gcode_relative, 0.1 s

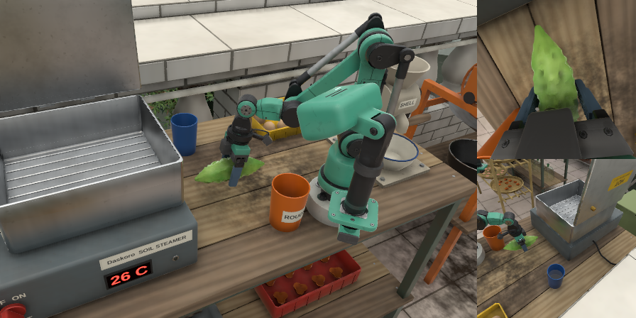R 258 61 74, 14 11 -98, 60 -80 -1, 55. Camera 56 761 671, 20 -77 -60, -95 -30 6

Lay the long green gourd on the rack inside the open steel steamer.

G91 G1 X1.9 Y1.0 Z10.9 A0.4 B-0.3 C-1.0 S53.0
